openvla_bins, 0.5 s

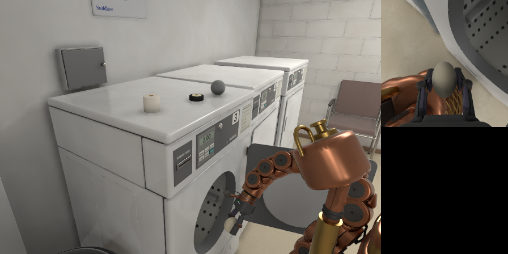R 168 417 986, -48 88 5, -25 -19 95, 45. Camera 1364, 0 -93 -37

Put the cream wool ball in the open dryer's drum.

128 138 132 128 128 128 104
